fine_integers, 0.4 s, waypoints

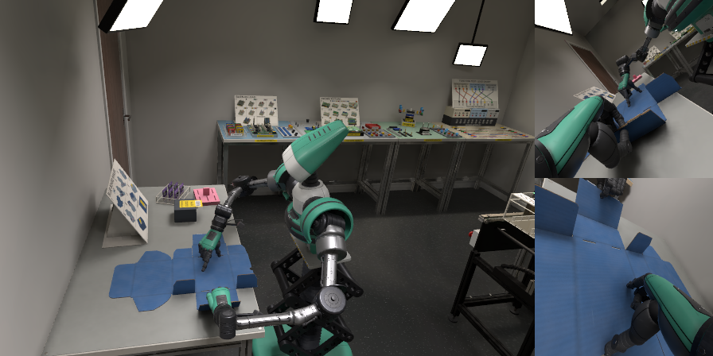R 454 -10 861, 1 0 -100, 65 76 1, 74, tips 14 -13 121, 15 108 123, 6 44 75, -10 40 66, -21 39 60. L 451 297 904, 1 -58 -82, -3 82 -58, 0, tips 17 -37 107, 19 -52 109, 6 -43 73, -10 -40 66, -21 -39 60. Base. Camera 599 1335 1845, -24 -89 -40, -97 23 7
45368,-1033,86098,10906,29363,98,7358,1386,-1283,12120,1511,10770,12281,602,4380,7457,-992,4016,6628,-2132,3865,5990,45109,29682,90407,-526,29901,-9495,0,1724,-3695,10691,1890,-5220,10880,633,-4318,7271,-987,-4002,6616,-2129,-3914,5954,0,0,0

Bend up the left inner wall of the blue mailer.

45300,-1114,84966,10970,29408,73,5870,1593,-791,12226,1585,11144,12087,602,4382,7450,-997,4055,6651,-2150,3878,6004,45167,28056,93169,-536,30496,-7496,0,2029,-5631,9276,2399,-3315,9319,633,-4319,7064,-987,-4002,6315,-2082,-3915,5696,-5,-16,-6
